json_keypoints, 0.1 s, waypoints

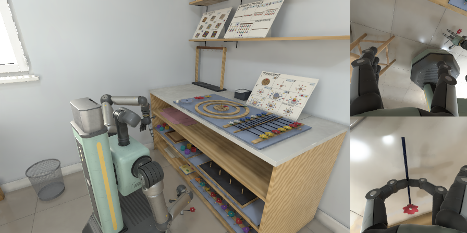R 394 -112 48, 2 5 -100, 58 81 6, 0, tips 0 -10 129, 23 103 128, 0 6 131, -23 100 131. L 410 330 585, 0 0 -100, 0 -100 0, 126, tips 0 76 145, 23 -74 147, 0 -74 147, -23 -74 147. Base. Camera -323 -897 1308, 60 70 -38, 76 -65 -2
{"right": {"points": [391.1, -118.6, 168.0, 388.3, -120.3, 47.6, 399.9, -104.1, 48.8], "thumb": [0.0, -10.5, 128.8], "index": [23.0, 103.5, 128.4], "middle": [0.0, 6.0, 130.7], "ring": [-23.0, 100.3, 131.2]}, "left": {"points": [410.0, 330.2, 705.2, 409.8, 257.1, 585.3, 409.7, 403.2, 585.2], "thumb": [0.0, 75.7, 144.9], "index": [23.0, -74.0, 146.6], "middle": [0.0, -74.0, 146.6], "ring": [-23.0, -74.0, 146.6]}, "base": [0.0, 0.0, 0.000]}

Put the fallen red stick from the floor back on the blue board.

{"right": {"points": [388.7, -117.6, 174.3, 386.1, -119.3, 54.0, 398.0, -103.2, 55.1], "thumb": [0.0, -8.2, 127.4], "index": [23.0, 103.5, 128.6], "middle": [0.0, 0.4, 127.4], "ring": [-23.0, 100.3, 131.7]}, "left": {"points": [409.2, 330.5, 706.0, 409.2, 257.5, 585.9, 409.0, 403.6, 586.0]}, "base": [-0.5, 0.2, 0.000]}
